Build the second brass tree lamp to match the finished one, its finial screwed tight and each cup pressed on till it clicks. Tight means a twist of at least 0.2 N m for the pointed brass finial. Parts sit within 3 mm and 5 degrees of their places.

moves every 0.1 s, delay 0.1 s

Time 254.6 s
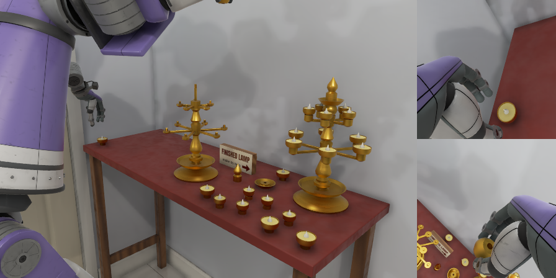C516 R506475478501600501553498585025t516526624i524566625m506567625r490543556e533458400 L388579581501600504484504401046t515484625i524422625m506423625r490460566e327513508

R478522542501492500500 L496502503501499500500
R480532538501492500500
R482538533501492500500
R486544526501492500500e502517521
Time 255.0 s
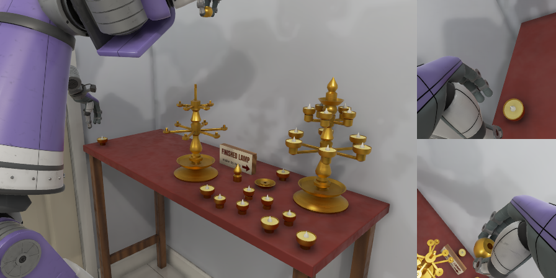C516 R496484496501600501542498591025t516527624i524566625m506567625r490543556e532456417 L385581582501600504487504401046t515484625i524422625m506423625r490460566e327514507

R490548521501492500500e503520516
R492552516501492500500e503516509 L501500500
R494553512501492500500e502510505
R496549507500493500500e501509504 L500500500
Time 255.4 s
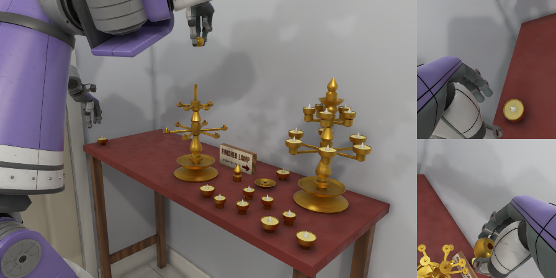C516 R491504506501600502531498595025t516527624i524566625m506567625r490543556e533463425 L385581582501600504487504401046t515484625i524422625m506423625r490460566e327514507

R497542505500493501500e502509502
R498533503501495501500e501505501
R500522501501498500500e500504502
R500511500e500502501
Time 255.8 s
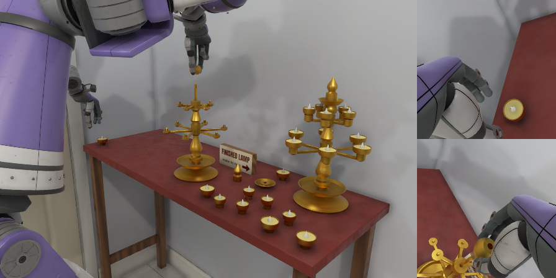C516 R489523509500600502522498598025t516527624i524566625m506567625r490543556e533466427 L385581583501600504487504401046t515484625i524422625m506423625r490460566e327514507

R500505499
hold
hold
R500500500
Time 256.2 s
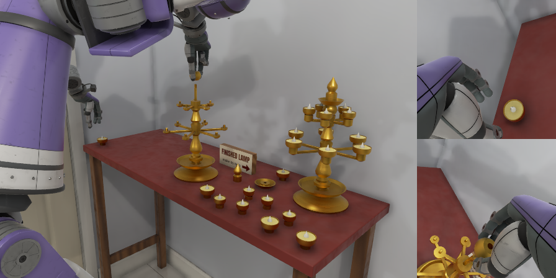C516 R489526509500600502522498598025t516527624i524566625m506567625r490543556e533466427 L385581583501600504487504401046t515484625i524422625m506423625r490460566e327514507

R500503500
R500507500499500500500
R500510500
R500511501
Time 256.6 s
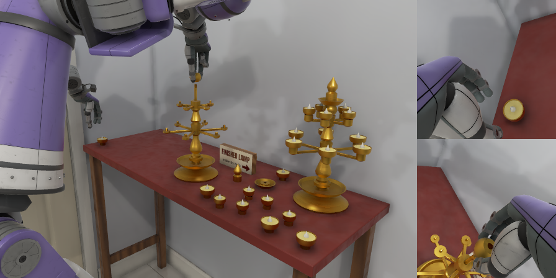C516 R489528509500600502522498598025t516527624i524566625m506567625r490543556e533467427 L385581582501600504487504401046t515484625i524422625m506423625r490460566e327514507

R500514500e500501502
R500518500e499501504
R500520500e499504505
R500520500
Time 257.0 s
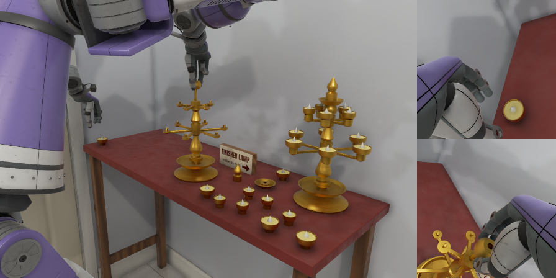C516 R489534509500600501522499598025t516527624i524566625m506567625r490543556e533468429 L385581583501600504487504401046t515484625i524422625m506423625r490460566e327514507

R500516500
R500512499
R500506500
R500502500
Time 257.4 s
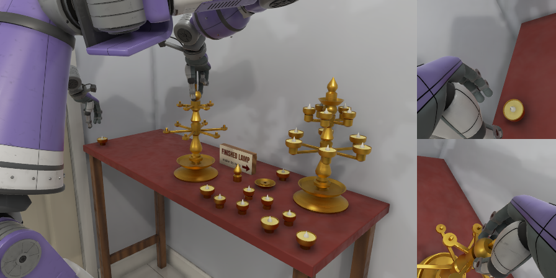C516 R489541509500600501522499598025t516527624i524566625m506567625r490543556e533471430 L385581583501600504487504401046t515484625i524422625m506423625r490460566e327514507

hold
Rm499493498
Rt501512497i499494499m500495499
Rt500504499i500498499m500498499
Rt500499500i500501500m501500500
Rt500499500i500501500m500501500
Rt500498500i500502500m500502500
Rt500498500i500502500m500503500
Rt500494500i500507500m500506500r500499502
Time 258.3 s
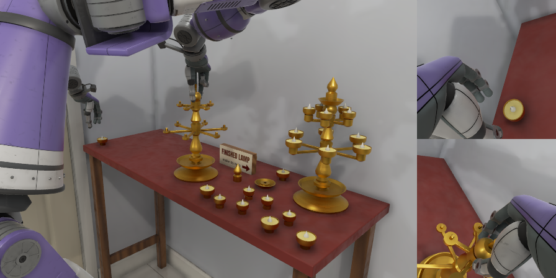C516 R489542509500600501522499598029t516525624i524568625m506569625r490543556e533472430 L385581582501600504487504401046t515484625i524422625m506423625r490460566e327514507

Rt500489500i500512500m500511500r500499505
Rm500509500r500497506
Rt499494500r500498507
Rr500499505
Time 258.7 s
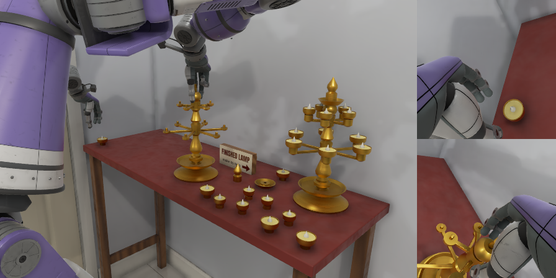C516 R489542509500600501522499598050t516515624i524579625m507580625r490541561e533472430 L385581582501600504487504401046t515484625i524422625m506423625r490460566e327514507

Rr500500504
hold
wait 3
R500499500
R500492500
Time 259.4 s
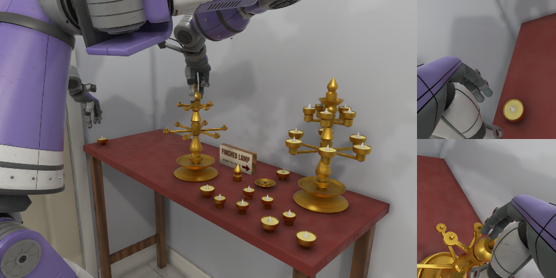C516 R489542509500600501522499598052t515513624i524580625m507580625r490540566e533471430 L385581582501600504487504401046t515484625i524422625m506423625r490460566e327514507

R500483500
R500477500
R500474500
R500478500
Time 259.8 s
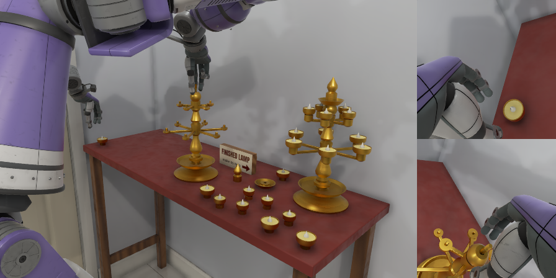C516 R489532509500600502522498598052t515513624i524580625m507580625r490540566e532466429 L385581582501600504487504401046t515484625i524422625m506423625r490460566e327514507

R500485500
R500492500
hold
hold
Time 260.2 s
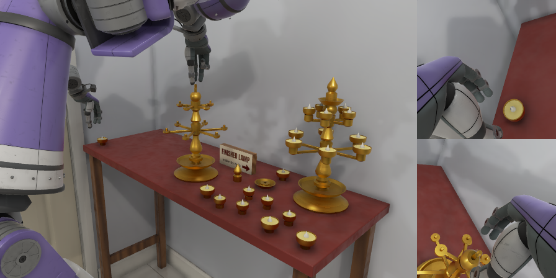C516 R489528509500600501522499598052t515513624i524580625m507580625r490540566e532464428 L385581582501600504487504401046t515484625i524422625m506423625r490460566e327514507

R500500500
R503499499
R511498496499501498500
R523497490499502495500
R534495484498504493500
R544493478497505491500
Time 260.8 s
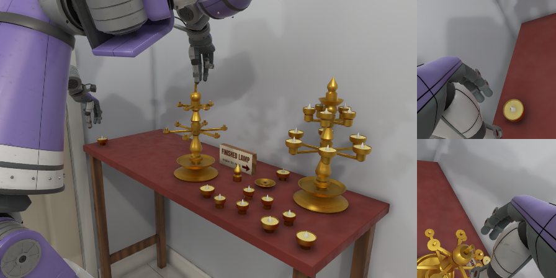C516 R494528507504600500523499597052t515514624i524580625m507580625r490540566e533463424 L385581583501600504487504401046t515484625i524422625m506423625r490460566e327514507

R551491471496506490500
R554491463494506490500e503498456
R555492455493507491500e500500452
R550494449492507493500e498506449
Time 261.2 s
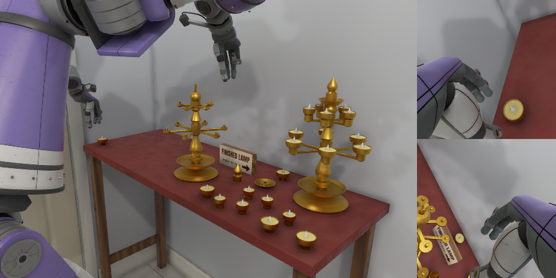C516 R516524494517598494531501595052t515514624i524580625m507580625r490540566e535462408 L385581583501600504487504401046t515484625i524422625m506423625r490460566e327514507

R545499444491506495500e496514446
R534504444492504498500e493522448
R524508449494502501500e491534452
R515510458496500504500e490541459
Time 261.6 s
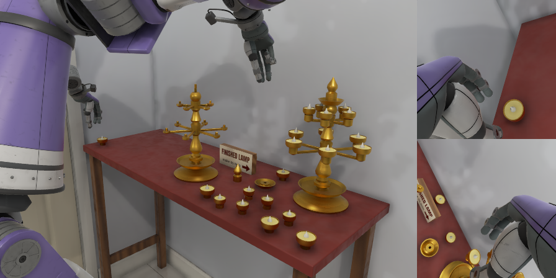C516 R535523471523596482539508592052t515514624i524580625m507580625r490540566e533468384 L385581583501600504487504401046t515484625i524422625m506423625r490460566e327514507

R506512467498499506500e488544467
R498515476500496508500e487549475
R490517486502493508500e487554484
R484517495504490508500e486554493
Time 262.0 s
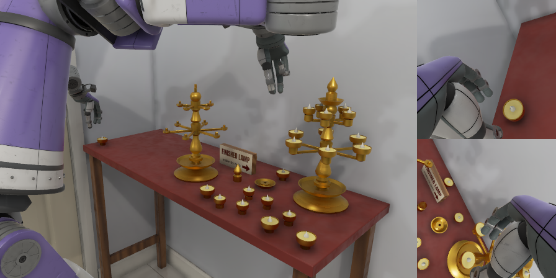C516 R538529456515597480536514592052t515514624i524580625m507580625r490540566e528488369 L385581582501600504487504401046t515484625i524422625m506423625r490460566e327514507

R480516502504488508500e487550501
R477514508505487508500e487548508
R475510513506487507500e488544514
R476506514506487505500e489537516
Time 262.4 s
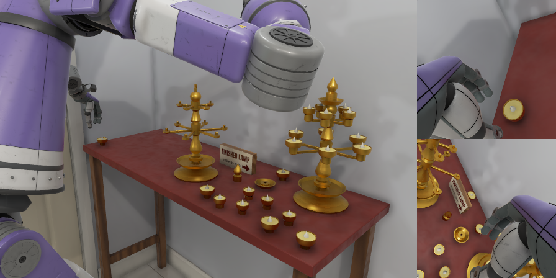C516 R530536456506599488518510598052t515514624i524580625m507580625r490540566e522511369 L385581582501600504487504401046t515484625i524422625m506423625r490460566e327514507

R479505514505488504500e491530517
R482503513505490503500e493524516
R485501511504492502500e494518513
R490500508503494501500e496512509
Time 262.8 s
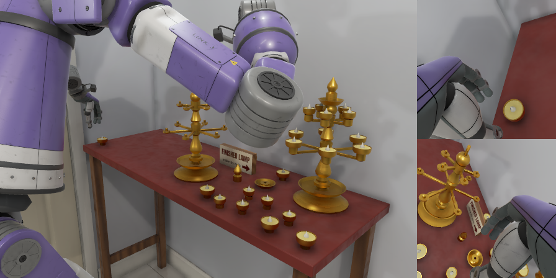C516 R520538463501600497500503600052t515514624i524580625m507580625r490540566e518525376 L385581582501600504487504401046t515484625i524422625m506423625r490460566e327514507

R496499504
hold
R500500500
hold
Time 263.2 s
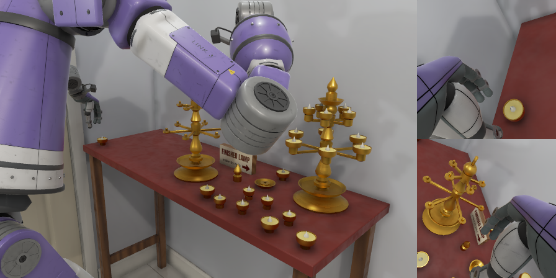C516 R517538465500600500494500600052t515514624i524580625m507580625r490540566e517527378 L385581582501600504487504401046t515484625i524422625m506423625r490460566e327514507

hold
R502504501500504500500
R504508502500508500500
R505513504500512501500
R506515505501515500500
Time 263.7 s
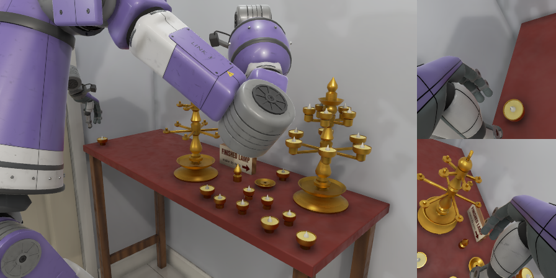C516 R519540466500600500502500600052t515514624i524580625m507580625r490540566e517528378 L385581582501600504487504401046t515484625i524422625m506423625r490460566e327514507

R508518506501518500500
R508519506500518500500
R508519506500518500500
R508518506500519499500
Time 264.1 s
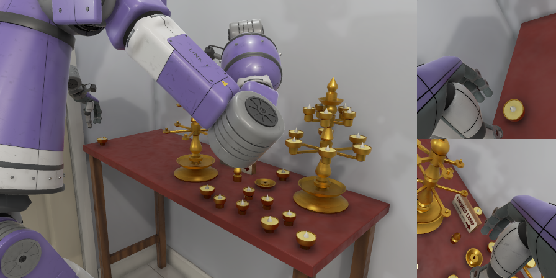C516 R522548468499600500528500596052t515514624i524580625m507580625r490540566e513533378 L385581582501600504487504401046t515484625i524422625m506423625r490460566e327514507

R508519506500519499500
R508519506500518500500
R508519506500518500500
R508518506500518499500
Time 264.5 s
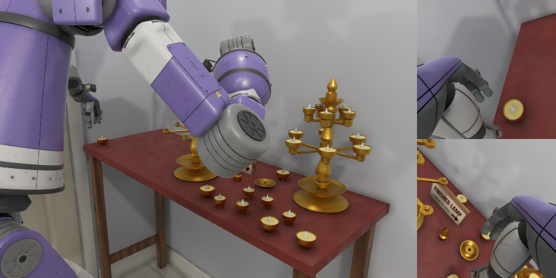C516 R525556471499600500553500585052t515514624i524580625m507580625r490540566e509539381 L385581582501600504487504401046t515484625i524422625m506423625r490460566e327514507

R508519506500518499500
R508519506500518500500
R508519506500518500500
R508518506500518499500
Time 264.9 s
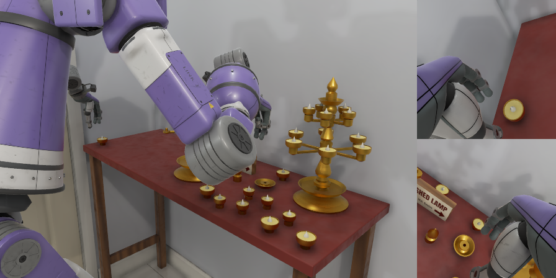C516 R529564473500600500574500567052t515514624i524580625m507580625r490540566e504544387 L385581582501600504487504401046t515484625i524422625m506423625r490460566e327514507

R508519506500519499500
R508519506500518500500
R508519506500518500500
R508518506500518499500
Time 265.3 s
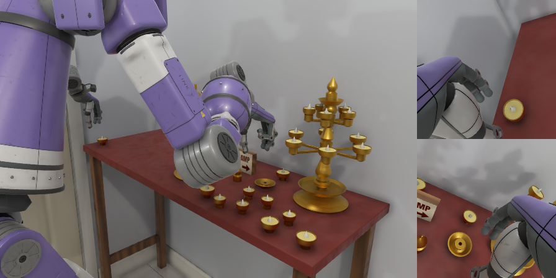C516 R533573476500600500591500541052t515514624i524580625m507580625r490540566e497551396 L385581582501600504487504401046t515484625i524422625m506423625r490460566e327514507

R508519506500519499500
R507518506500518500500
R507517505500516500500
R506515504500514500500
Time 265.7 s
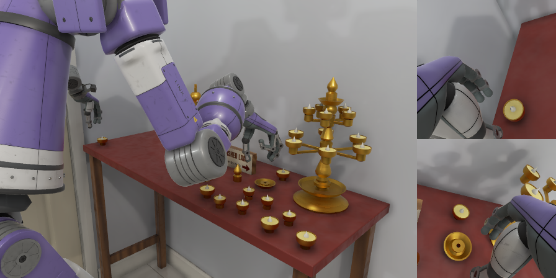C516 R536580479500600500598500518052t515514624i524580625m507580625r490540566e493553402 L385581582501600504487504401046t515484625i524422625m506423625r490460566e327514507

R505510504500510499500
R503506503500507499500
R501503501
hold
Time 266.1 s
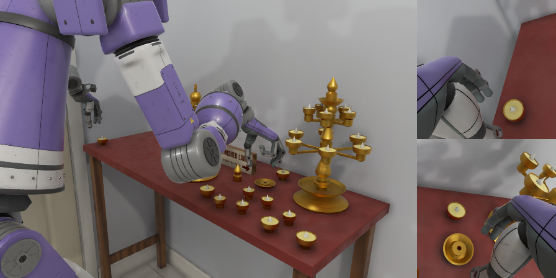C516 R538584480501600500600499504052t515514624i524580625m507580625r490540566e491555408 L385581583501600504487504401046t515484625i524422625m506423625r490460566e327514507

hold
hold
R503509504t500494500i500506500m500505500
R506517507t500489500i500511500m500511500
R507521509
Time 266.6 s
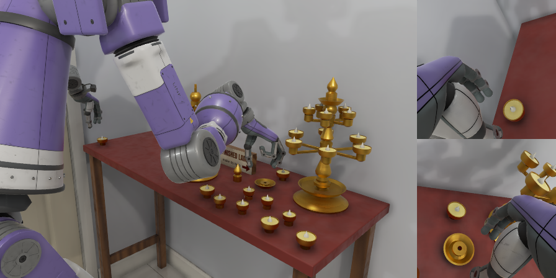C516 R538586480501600500600499505053t515513624i524581625m507581625r490540566e490555408 L385581582501600504487504401046t515484625i524422625m506423625r490460566e327514507

R507522509
R507522509500500500500
R506522508
R503519505
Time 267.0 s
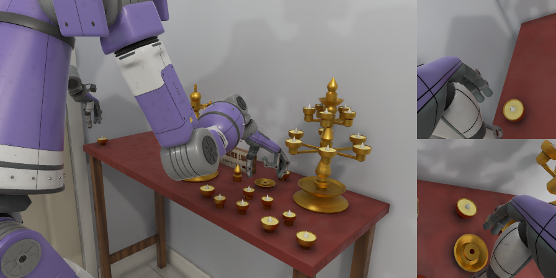C516 R541595484500600500600500504073t515503624i524591625m507591625r490540566e490555412 L385581582501600504487504401046t515484625i524422625m506423625r490460566e327514507

R501516502
R500509500
hold
hold
